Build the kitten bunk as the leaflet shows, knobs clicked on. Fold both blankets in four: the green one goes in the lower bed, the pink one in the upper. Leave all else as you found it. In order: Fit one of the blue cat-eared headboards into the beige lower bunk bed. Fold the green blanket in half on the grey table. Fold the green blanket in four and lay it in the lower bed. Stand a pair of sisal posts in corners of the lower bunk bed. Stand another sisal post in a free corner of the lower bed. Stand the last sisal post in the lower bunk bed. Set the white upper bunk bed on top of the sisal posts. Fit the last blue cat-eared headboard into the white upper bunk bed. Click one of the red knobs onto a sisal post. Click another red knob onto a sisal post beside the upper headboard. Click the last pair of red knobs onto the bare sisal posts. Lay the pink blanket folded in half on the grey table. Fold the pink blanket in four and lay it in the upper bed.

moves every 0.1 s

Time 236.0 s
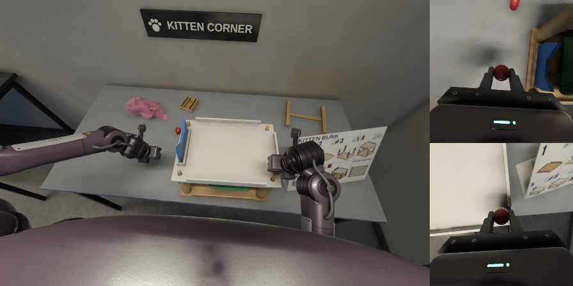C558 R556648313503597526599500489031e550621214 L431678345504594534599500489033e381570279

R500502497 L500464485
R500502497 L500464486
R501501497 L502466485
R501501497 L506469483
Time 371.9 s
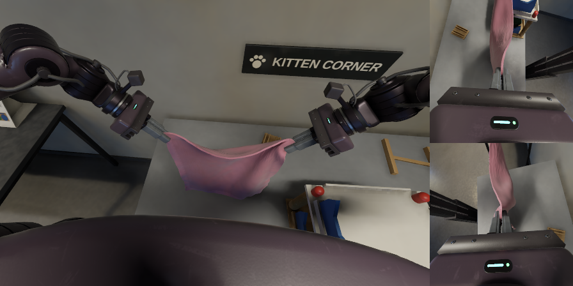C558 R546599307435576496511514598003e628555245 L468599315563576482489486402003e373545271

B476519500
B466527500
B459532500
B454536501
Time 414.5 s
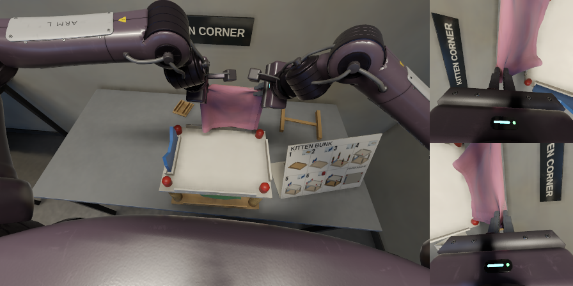C558 R533597358476573564509436576007e611567278 L493596363514576563491564424008e411533309

hold
hold
hold
hold
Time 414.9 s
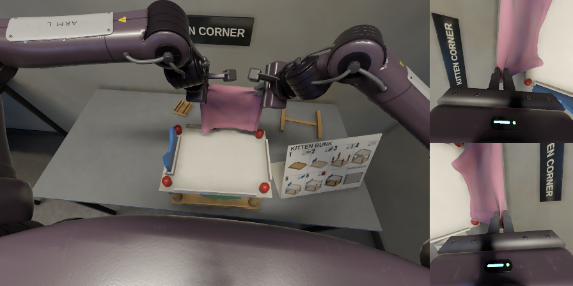C558 R533597358476573564509436576007e611567278 L493596363514576563491564424008e411533309

hold
R499499500 L499499500
R500500502 L499500502
R500500504 L499501505
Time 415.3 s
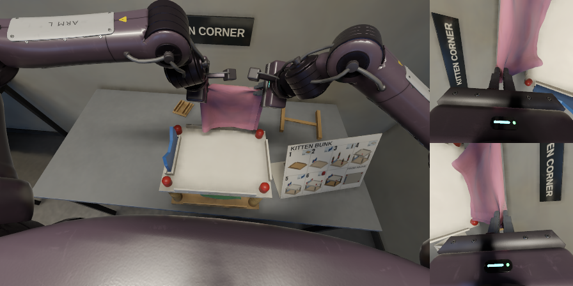C558 R533597359477573564509436576007e610567278 L493597364514576563491564424008e411533309

R500501507 L499501507
R500502511500499499500 L499502510
R500503513 L499503513500499499500
R500503516 L499504516499499499500
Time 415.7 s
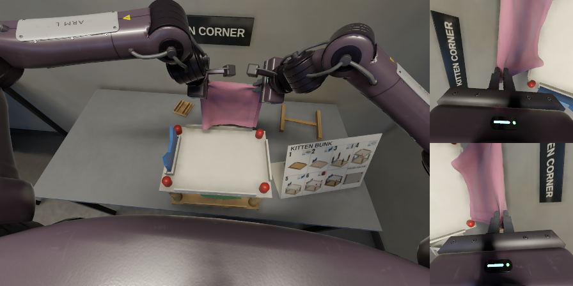C558 R533598365476573564508436576007e609567280 L493598369514577563492564424008e411534310

R500503517499500499500 L499504517
R501504519 L499505519
R501505520500499499500 L499506520500499499500
R501508519500499499500 L499508518
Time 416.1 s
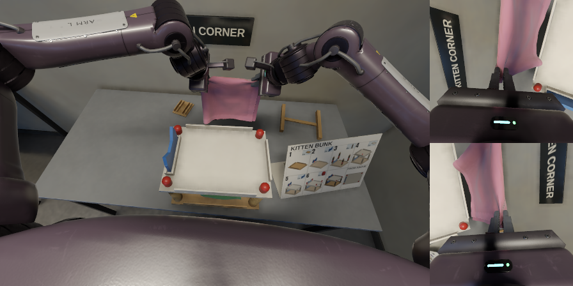C558 R534601374476574563507437577007e605568283 L493601378515577562493563423008e413537311

R500510517 L499511516500499499500
R500514514499500499500 L499515513499499499500
R500517511 L499518509e506506503
R500518507 L498518505
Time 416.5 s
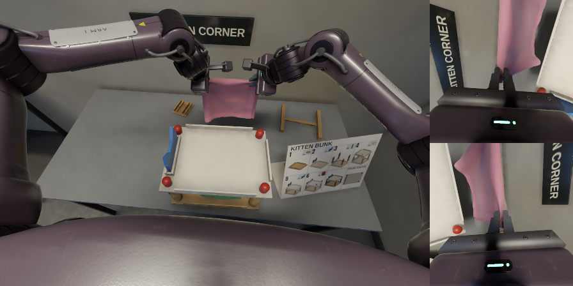C558 R534608380477575562507438578007e602569285 L493608384515578561493562422008e415540312

R500518502500499499500 L498517499500499499500
R499516493 L498516491
R498515486500500499500 L497514484
R498512481 L497511480
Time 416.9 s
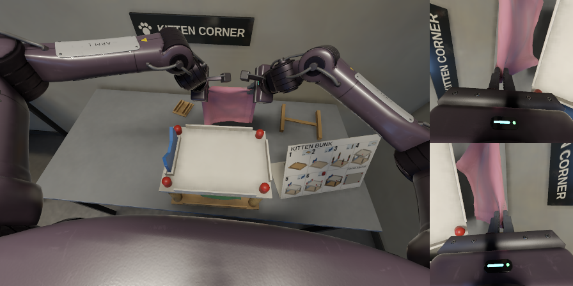C558 R533615377477575561506438578007e603572283 L493615380515578561494562422008e414543312

R499510478 L497510478
R499510476 L497509477
R499509476 L498508477
R498508476 L497507477
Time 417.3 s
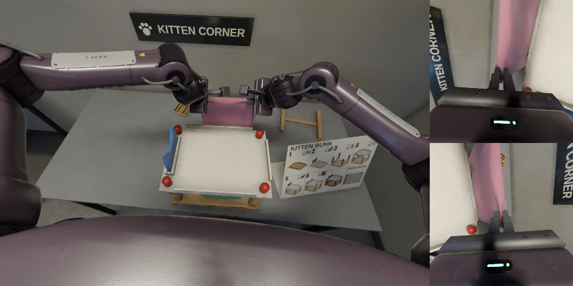C558 R532619368477575562506438578007e606575279 L492619371515578561494562422008e411545311

R498508476 L497507476
R498507476 L497507476e497502497
R499507476 L497507476e498500499
R499507476 L498507477
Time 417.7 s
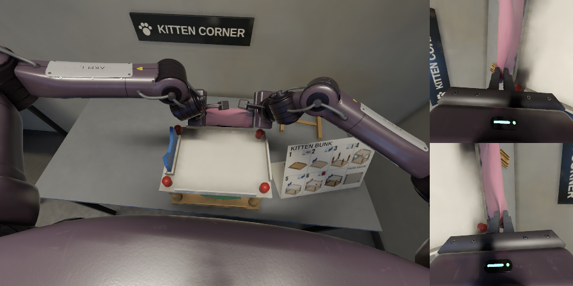C558 R531623358477575561506438578007e610577274 L491623361515578561494562422008e408546310

R498508476 L498507477
R498509477 L497509477
R498509477e507500491 L497510477
R499510477 L497510478
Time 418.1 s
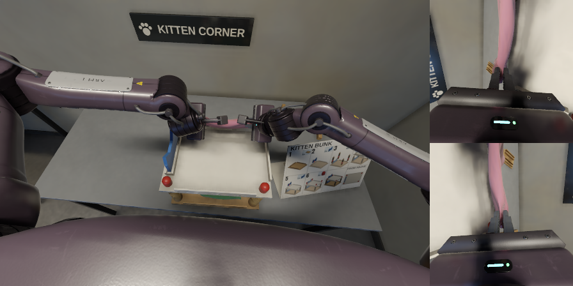C558 R530627348477575561506438578007e613578269 L490627351515578561494562422008e407548309

R498511478501500499500 L497510478501500500500
R498511479 L498511478
R499511479 L498510479
R499510480501500500500 L498510480e502505501
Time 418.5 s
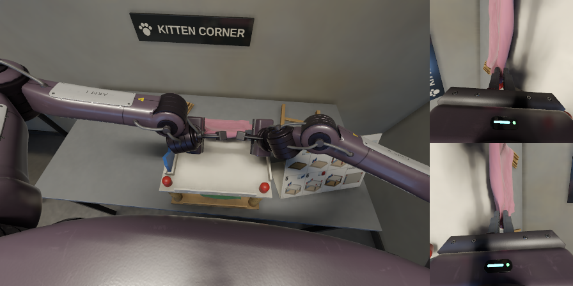C558 R529632339477575562506437578007e616579264 L489632342515577562494563422008e407552309

R498510480 L497510481501500500500e501505500
R499509481 L498508482e501507500
R499508483501500499500 L498507483e501506501
R499507486 L498507485501499500500e502505500
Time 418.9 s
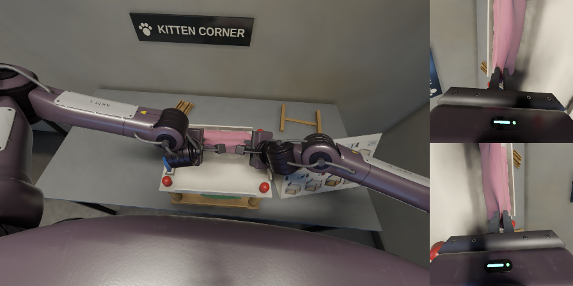C558 R528636332477574563506436577007e618580259 L488636335515577562494564423008e407554309

R499507488 L498506487e501506501
R499505490 L498505489e501505501
R500504491 L499504492e501504501
R500503494 L499502494e500502501
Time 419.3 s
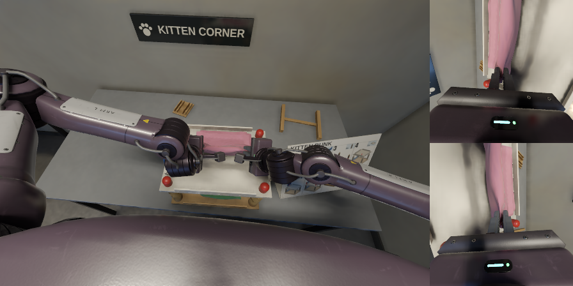C558 R528639328477574563506436577007e619580256 L488639331515576563494564424008e408557309

R499502496501500500500 L499501496
hold
R500499499
hold
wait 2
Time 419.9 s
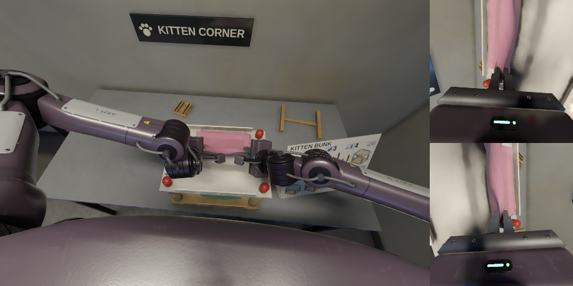C558 R528639328477574564506436576007e619580255 L488639331515576563494564424008e409558310

R500501497 L499500497
R500502495 L499502495
R499504493 L498504492501500499500
R499506491501500499500 L498505490
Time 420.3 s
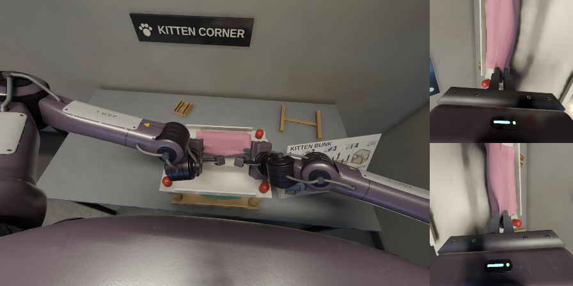C558 R528640326477574564506436576007e619580254 L487641329515576563494564424008e408558309

R499507489 L498506489
R499508488501500499500 L499507488501500500500
R499509488 L499508487
R500509488502500500500 L498509487501499500500e507506503
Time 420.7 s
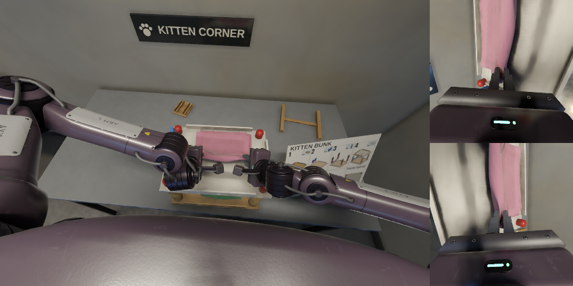C558 R527644322477573564505435576007e620580252 L487644325516575564494565424008e409561309

R499508487 L498508488e507505504
R499508487 L499508488501500500500e505504502
R499508488501500499500 L498508487
R498509488 L498508487501500500500
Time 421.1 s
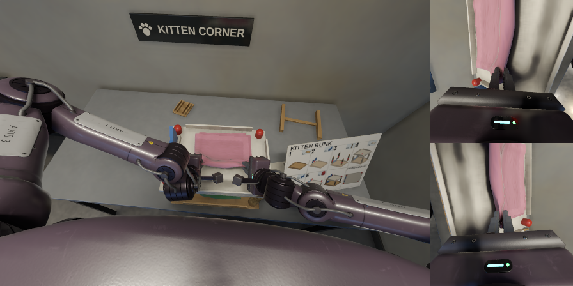C558 R527647317477572565505434575007e620581250 L486648320515575565494566425008e411562310

R498509488502500500500 L498508488502500500500
R499508488 L498508488
R499508489503500499500 L499507488502499500500
R499508489503500499500 L499508488503499500500
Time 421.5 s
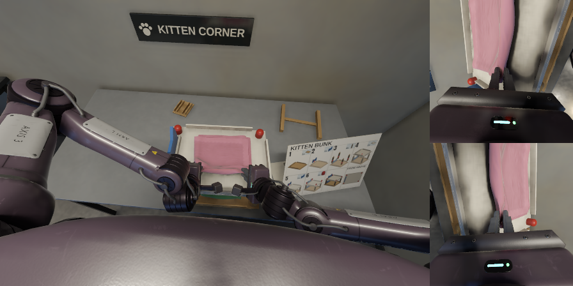C558 R526651312477570567505432573007e619584249 L486651315515573567494568427008e414565311

R499507490503500500500 L498507490503500499500
R498506491503500500500 L498505492502500499500
R499504494 L499504494502500500500
R500502496 L499503495
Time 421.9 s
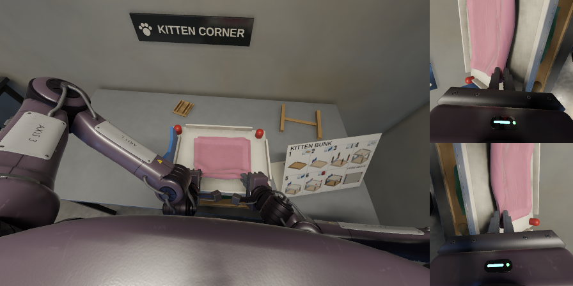C558 R526654309477568570505430571007e617587249 L485654312516570569495571429008e420565313

hold
hold
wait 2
R500499498 L499499498
R499499498501500499509 L499499498500500500508
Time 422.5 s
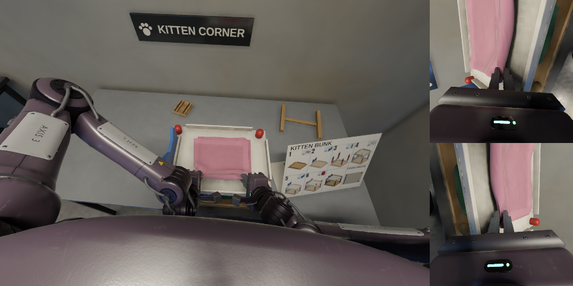C558 R526654308477568569505430571007e617587248 L485655311516570569495571430008e421565313

R499499497 L499498497
R500498497500501500517 L499498497500500500517
R499496497 L499497497
R499495497500500500511 L499495497500500500521
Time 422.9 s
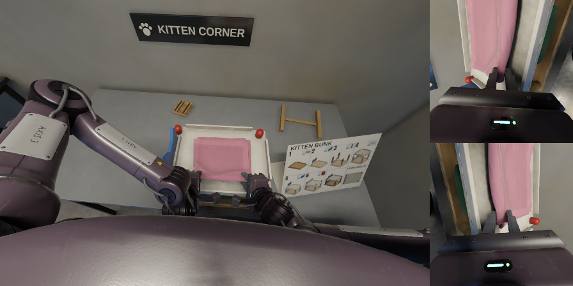C558 R526654308478568570505429571024e617588248 L485654311516570569494571429023e419566313

R499494496 L499494496
R500493496501500500505 L498494496501500500505
R500493495 L498493496
R500493495500500500504 L499492495500500499503
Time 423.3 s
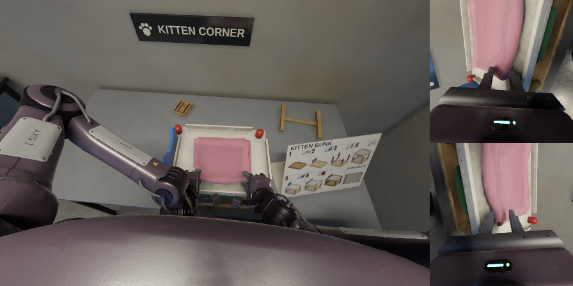C558 R526651306478568570505429570033e617587247 L485651309516570570494571430034e416568311

R500492495 L499492495
R500491496 L498491497500500500500
R501491497499500500500 L497490498499500500500
R501490497499500500504 L497490498499500500505
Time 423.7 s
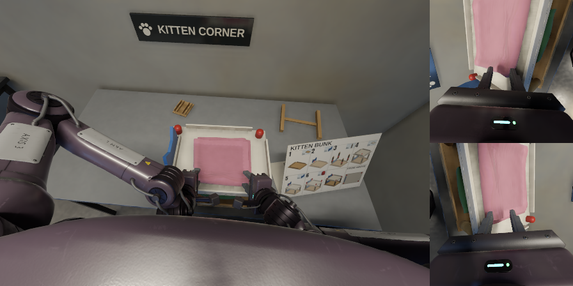C558 R527648305477568569505430571037e619585246 L484648308516571569495570429037e410569308

R501489497499500500500 L498490497499500500500
R501489498499500500503 L497490498
R502490498499500500500 L497489498499500500500
R502489497499500500500 L498489498499500500505
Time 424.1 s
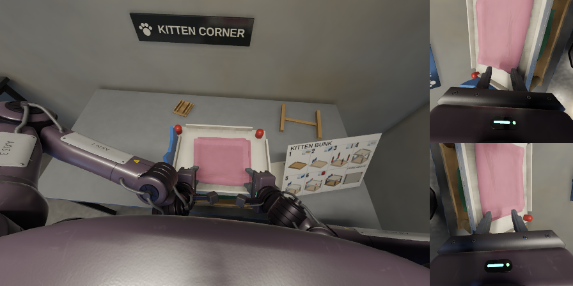C558 R528643305477570568505431572044e621582245 L483643308516572568494569428042e402571303

R502489497499500500500 L498489497499500500500
R501490497499500500505 L498489498499500500500
R501490497499500500500 L497490498
R501491497499500500500 L497491498499500500503
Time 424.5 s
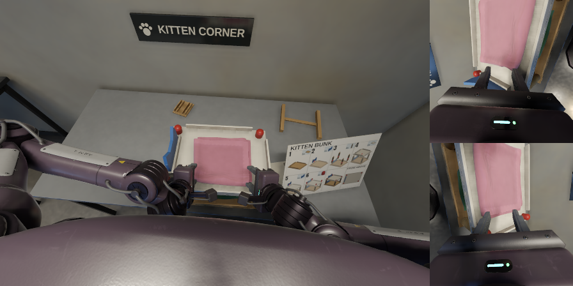C558 R529639304477571567505432573049e623578244 L482639307516573566495568427047e395574295

R501494498 L498493499
R500496498 L499495499
hold
R500499498
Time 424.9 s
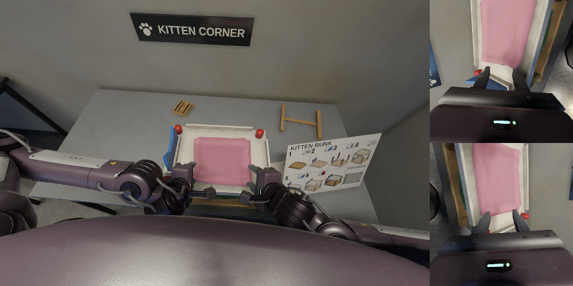C558 R529637304477571566505433574049e624577243 L481637307516574566494567426050e391576290

hold
hold
hold
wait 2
R498500498
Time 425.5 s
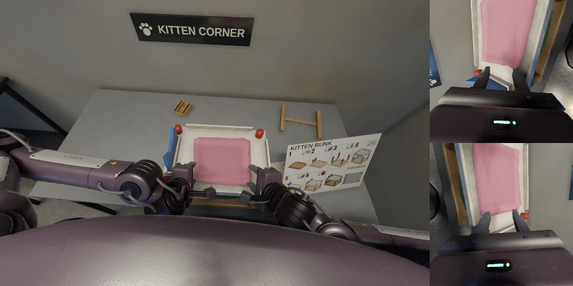C558 R529637304477571566505433574049e624577243 L481637307516574566494567426050e391576291

hold
R499500498
hold
hold
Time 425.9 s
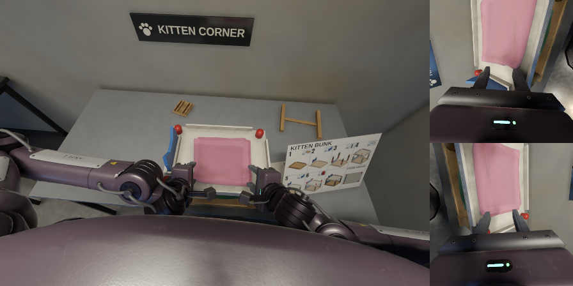C558 R529637304477571566505433574049e624577243 L481637307516574566494567426050e391576291

B497500500
B487500500
R499499497500500500500 B472500500
R499498493 B459500500
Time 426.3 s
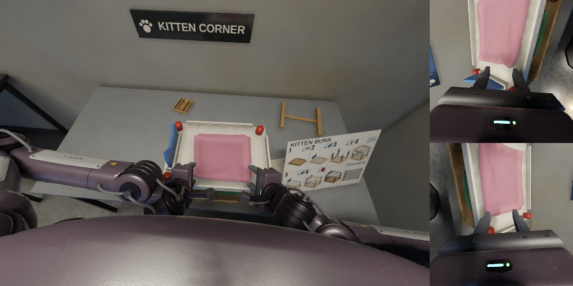C559 R529637302477572566506433574049e623577242 L481637305515574565494567426050e391576289

B449500500
B443500500
B442500500
B444500500
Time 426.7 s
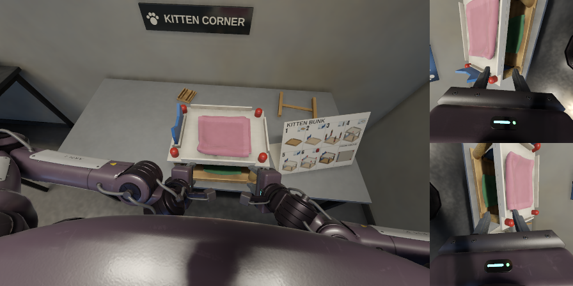C558 R529636304477571567505433574049e624577248 L482636307516574566494567426050e392576295

B451500500
B460500500
B473500500
B486500500
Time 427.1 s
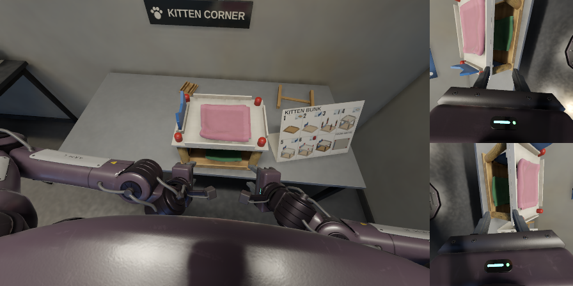C558 R529636305477571567506433574049e624577246 L482637309516573566494567426050e392576294

hold
hold
hold
hold
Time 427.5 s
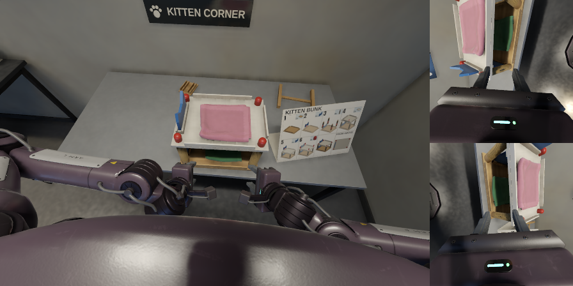C558 R529637303477572566506433574049e623577242 L481637307515574565494567426050e391576289

hold
hold
hold
hold
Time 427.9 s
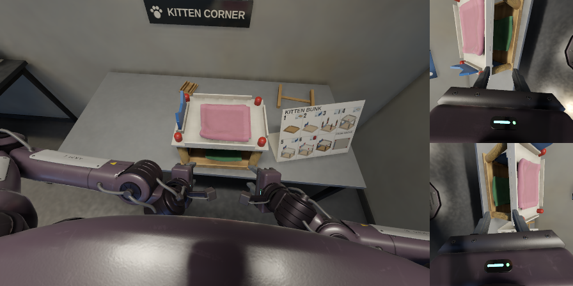C558 R529637304477571566505433574049e624577244 L481637307516574566494567426050e391576291

hold
hold
hold
hold
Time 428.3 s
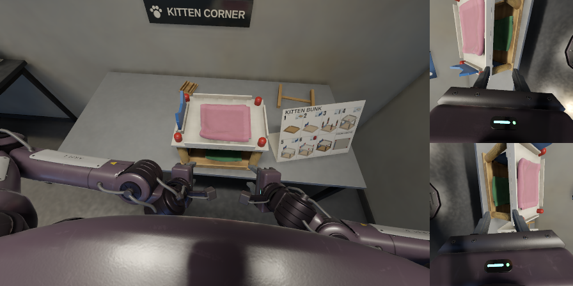C558 R529637304477571566505433574049e624577243 L481637307516574566494567426050e391576290

hold
hold
hold
hold
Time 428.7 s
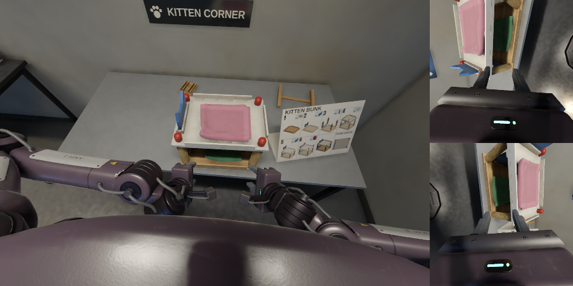C558 R529637304477571566506433574049e624577243 L481637307516574566494567426050e391576291

hold
hold
hold
hold
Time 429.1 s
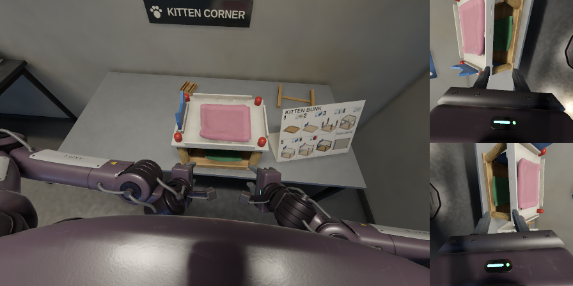C558 R529637304477571566505433574049e624577243 L481637307516574566494567426050e391576291

hold
hold
hold
hold
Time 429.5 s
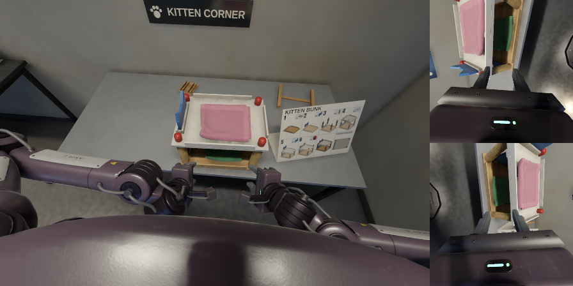C558 R529637304477571566505433574049e624577243 L481637307516574566494567426050e391576291

done
